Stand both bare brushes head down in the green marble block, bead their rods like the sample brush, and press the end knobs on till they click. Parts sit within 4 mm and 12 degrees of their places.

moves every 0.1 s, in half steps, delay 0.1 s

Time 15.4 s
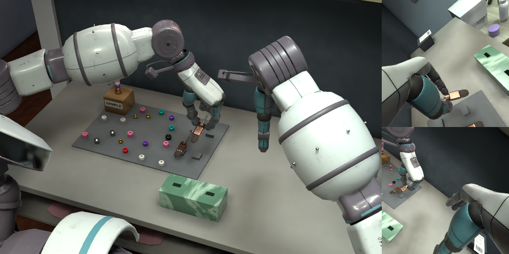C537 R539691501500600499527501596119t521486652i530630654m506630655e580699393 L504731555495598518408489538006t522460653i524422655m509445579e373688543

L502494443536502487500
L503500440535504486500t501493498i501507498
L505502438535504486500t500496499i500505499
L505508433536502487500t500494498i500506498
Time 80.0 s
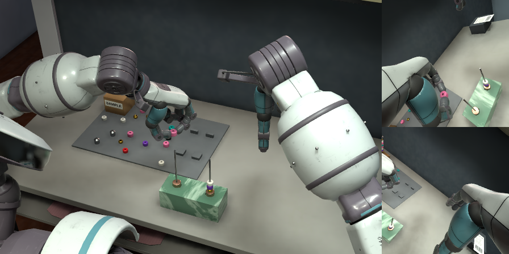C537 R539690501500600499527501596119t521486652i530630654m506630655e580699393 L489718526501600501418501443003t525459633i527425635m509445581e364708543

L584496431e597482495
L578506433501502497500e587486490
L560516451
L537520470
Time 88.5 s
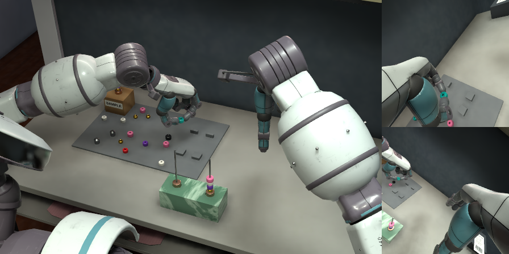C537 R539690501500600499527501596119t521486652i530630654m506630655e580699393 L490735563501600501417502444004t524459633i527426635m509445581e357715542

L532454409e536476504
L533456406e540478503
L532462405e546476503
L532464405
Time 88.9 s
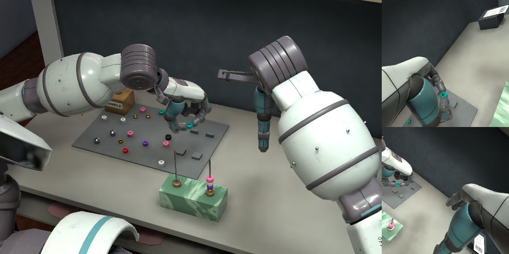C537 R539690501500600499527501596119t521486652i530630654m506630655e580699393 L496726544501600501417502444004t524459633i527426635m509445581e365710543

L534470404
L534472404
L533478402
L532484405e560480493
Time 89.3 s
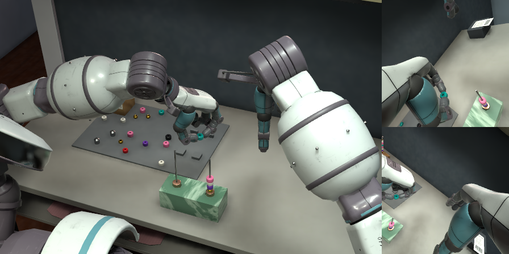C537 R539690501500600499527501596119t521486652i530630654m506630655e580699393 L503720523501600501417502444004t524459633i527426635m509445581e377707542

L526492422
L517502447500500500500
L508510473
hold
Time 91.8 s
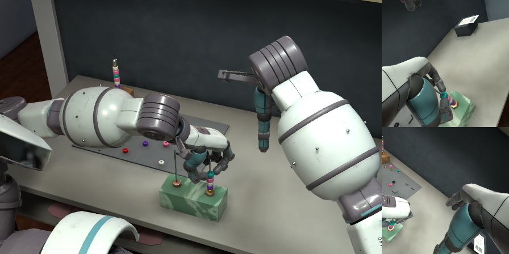C537 R539690501500600499527501596119t521486652i530630654m506630655e580699393 L507737511501600501417501444007t524462633i527423635m509445581e382715540

L500496500t500501500i500499500m500501506
L498478501t500499500m500500507
L499456503m500500508
L497436514i500499500m499500506
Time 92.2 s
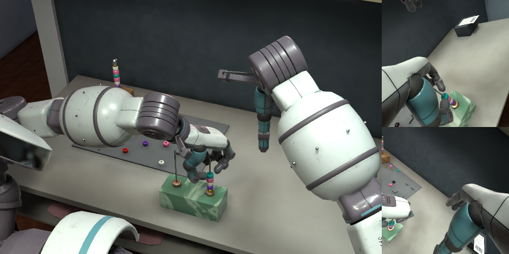C537 R539691501500600499527501596119t521486652i530630654m506630655e580699393 L507734511501600501417501444009t524463633i526421635m509446587e382713540

L496432532i500499500
L489456558500504500500m500500502e478470509
L485490580500506500500m500500501
L481520595500506500500m500500501
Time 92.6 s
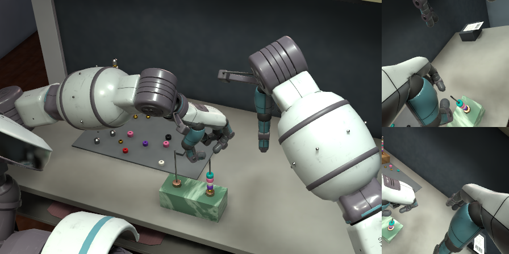C537 R539690501500600499527501596119t521486652i530630654m506630655e580699393 L506723519501600501416501445009t524463633i526421635m508446592e378708542

L478536600499506498500
L473542598499508498500
L468542595500508500500e442522500
L461544590500506500500
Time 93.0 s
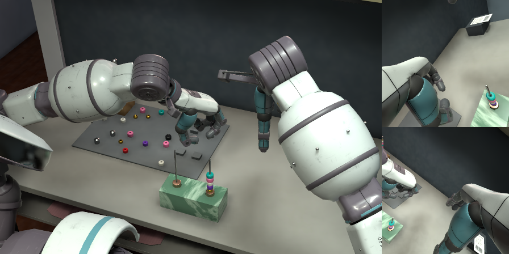C537 R539690501500600499527501596119t521486652i530630654m506630655e580699393 L501730540501600501414501450009t524463633i526420635m508446593e367713542

L454542588502506499500
L446544585500506500500
L442544580500506500500
L439546577499506498500e436522492
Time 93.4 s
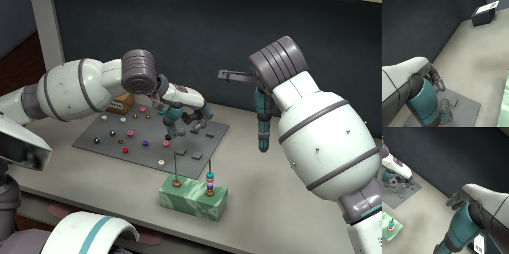C537 R539690501500600499527501596119t521486652i530630654m506630655e580699393 L491739558500600500411501454009t524463633i526420635m508446593e356718541

L438550571499508498500e438520491
L442558565502506499500
L450568553500504500500
L469562534500502500500
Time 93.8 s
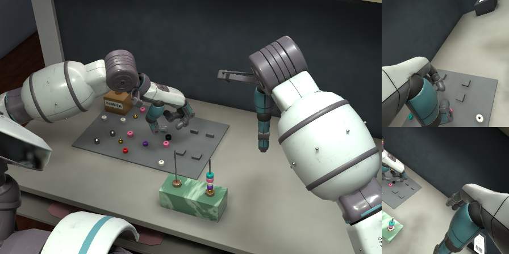C537 R539690501500600499527501596119t521486652i530630654m506630655e580699393 L479751572501600501409501458009t524463633i526420635m508446593e344724539

L487548516
L497526503
hold
hold
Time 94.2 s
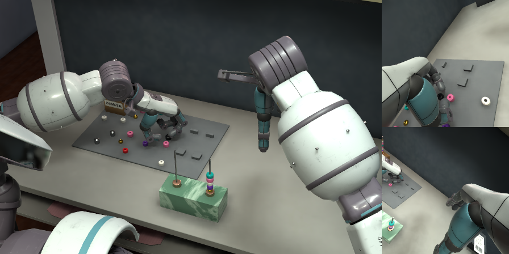C537 R539690501500600499527501596119t521486652i530630654m506630655e580699393 L477759576501600500409501459009t524463633i526420635m508446593e343727538

hold
L503508497
L504516494
L503524492
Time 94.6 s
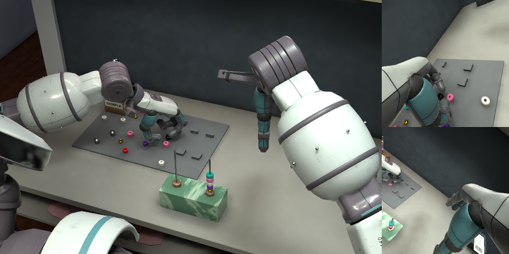C537 R539690501500600499527501596119t521486652i530630654m506630655e580699393 L477760575501600500409501459009t524463633i526420635m508446593e343728538

L502524495
L501522497
L500516500
hold
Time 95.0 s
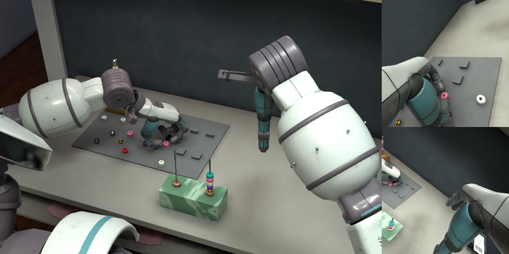C537 R539690501500600499527501596119t521486652i530630654m506630655e580699393 L477764575501600500409501459009t524463633i526420635m508446593e343730537

hold
L500502500t500499501i500501501
Lt500496501i500504501
hold
Lt500496500i500505500
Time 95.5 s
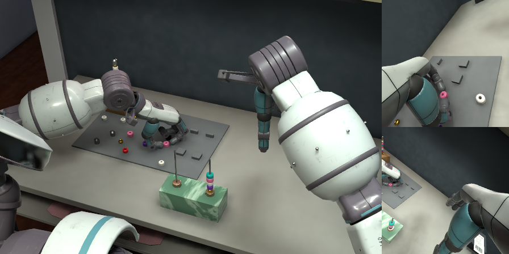C537 R539690501500600499527501596119t521486652i530630654m506630655e580699393 L477765575502600500409502459005t524460634i526423635m508446593e343730537

Lt500500499i500502500
Li500502499m500500499
Lt501498498i501502498m500500496
hold
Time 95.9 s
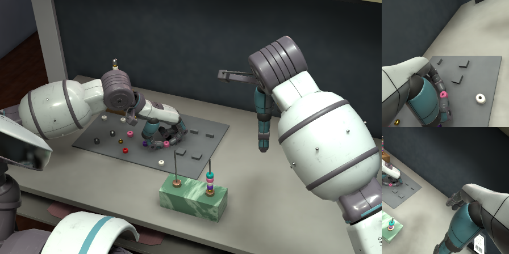C537 R539690501500600499527501596119t521486652i530630654m506630655e580699393 L477765575501600500409502459004t524460633i527425635m508446591e343730537

Lt501497499i501503500m500500496
Li500502500m500500496
Lm500500496
L500498500i500502499m500500496
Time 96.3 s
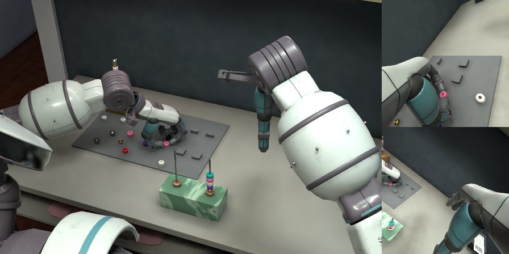C537 R539690501500600499527501596119t521486652i530630654m506630655e580699393 L477765575501600500409501459003t524459633i527426635m508446586e343730537

L502480499m500500496e500484506
L505458496
L514440486m500499498
L526434470500498500500
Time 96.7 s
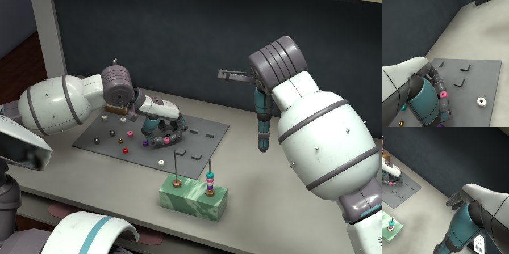C537 R539690501500600499527501596119t521486652i530630654m506630655e580699393 L478758573502600501409502458003t524459633i527426635m508445582e344726538

L546438449500494500500
L561442432501494502500e555470512
L568446422501494502500e561468512
L566444419500494500500
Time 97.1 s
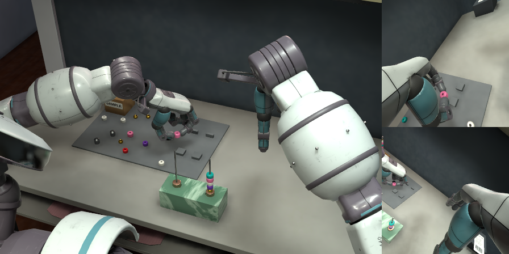C537 R539690501500600499527501596119t521486652i530630654m506630655e580699393 L489745560501600501411501455004t524459633i527426635m508445581e354720541

L558446415500492500500
L551444414500492500500
L545446410500494500500
L537446407500494500500e560464503
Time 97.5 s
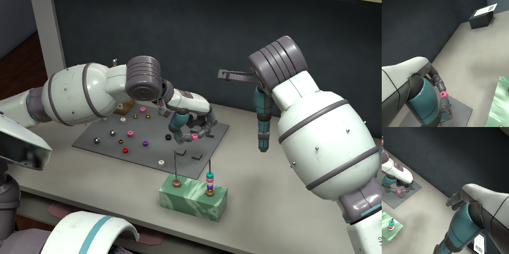C537 R539691501500600499527501596119t521486652i530630654m506630655e580699393 L500734542501600501413502450004t524459633i527426635m508445581e367716542

L529446402500494500500e557460502
L524446399500492500500e552464500
L520450401500492500500e555470497
L517458409499492503500e557470496
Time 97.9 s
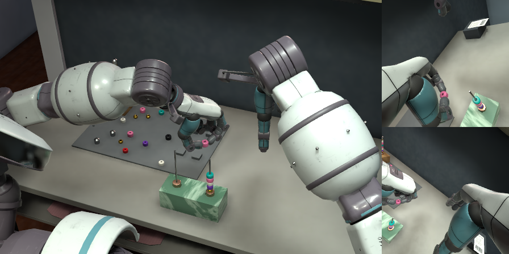C537 R539690501500600499527501596119t521486652i530630654m506630655e580699393 L505723522502600502416502445004t524459633i527426635m508445581e378708541

L512480430499496503500e543482495
L508498458e524494496
L504504483
L500502496
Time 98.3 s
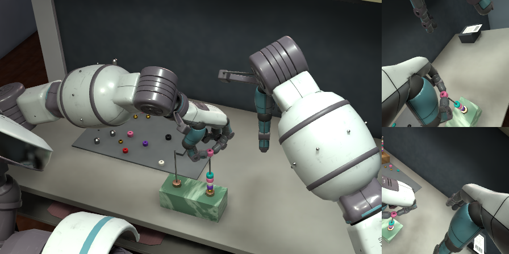C537 R539691501500600499527501596119t521486652i530630654m506630655e580699393 L507721511501600501417501444004t524459633i527426635m508445581e385706541

hold
hold
L500506500
L500512500
L500516500
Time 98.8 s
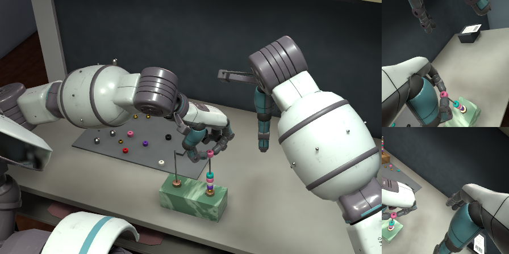C537 R539690501500600499527501596119t521486652i530630654m506630655e580699393 L507721511501600501417501444004t524459633i527426635m508445581e384707541

L500516500
L500520500
L500526500
L500536500
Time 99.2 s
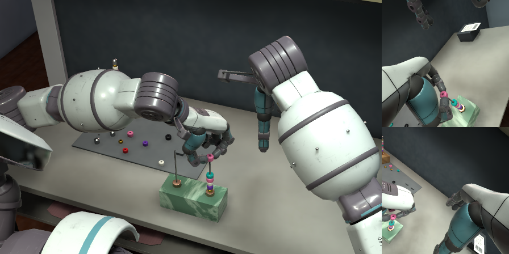C537 R539690501500600499527501596119t521486652i530630654m506630655e580699393 L507725511501600501417501444004t524459633i527426635m508445581e384709540

L500542500
L500538500t500499500i500501500
L500526500t500501500i500499500
L500512500
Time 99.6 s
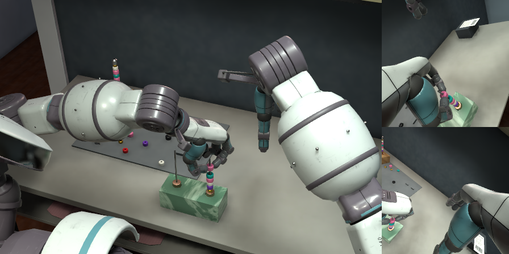C537 R539691501500600499527501596119t521486652i530630654m506630655e580699393 L507733511501600501417501444004t524460633i527425635m508445581e382714540

L500504500t500501500i500499500
Lt500501500i500499500
Lt500503500i499497500
hold
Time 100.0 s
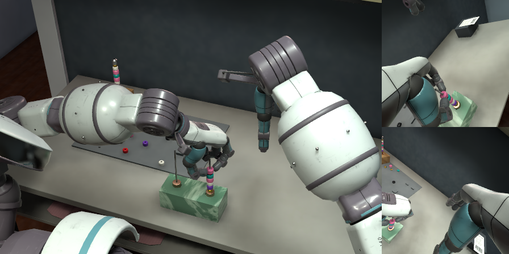C537 R539690501500600499527501596119t521486652i530630654m506630655e580699393 L507734511501600501417501444006t524461633i527424635m508445581e382715540

Li499497500m500501503
Lt500500501i500500501m500501511
L500486500t500499500m500500508e501486502
L500464500i500501500m500500507e504472505
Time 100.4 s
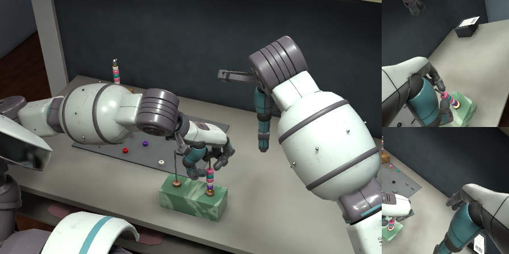C537 R539690501500600499527501596119t521486652i530630654m506630655e580699393 L507734511501600501417501444009t524463633i526421635m508446588e382714540

L491440510t500499500e499462507
L480428525e486462508
L463432548500502500500m500500501e461466512
L448456567e434482512
